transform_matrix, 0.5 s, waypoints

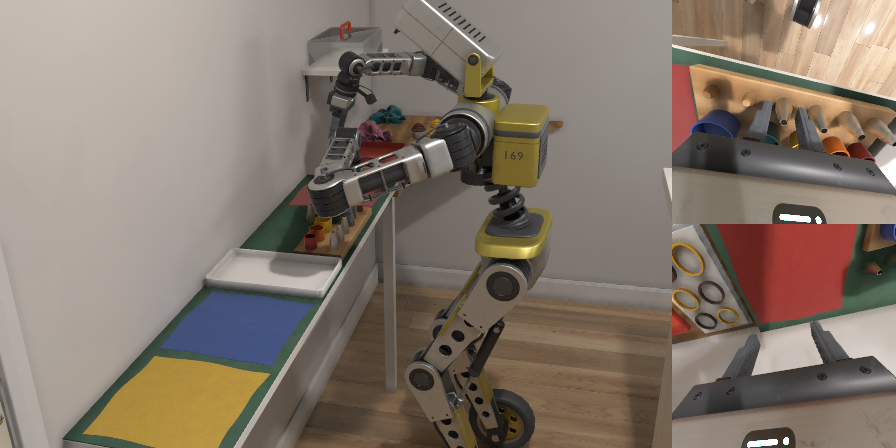R 504 -189 182, 26 2 -96, -10 100 0, 71. L 350 110 52, 0 0 -100, -10 100 0, 33. Base. Camera -356 1864 856, 36 -84 -40, -93 -37 -4
right matrix: -0.960 -0.096 0.265 0.504 -0.093 0.995 0.024 -0.189 -0.266 -0.001 -0.964 0.182; gripper: 0.071
left matrix: -0.995 -0.095 0.004 0.350 -0.095 0.995 -0.001 0.110 -0.003 -0.002 -1.000 0.052; gripper: 0.033
base: 0.000 0.000 0.000

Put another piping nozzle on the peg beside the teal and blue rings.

right matrix: -0.960 -0.094 0.264 0.504 -0.092 0.996 0.023 -0.189 -0.265 -0.003 -0.964 0.182
left matrix: -0.996 -0.094 0.003 0.391 -0.094 0.996 -0.001 0.095 -0.002 -0.001 -1.000 0.092
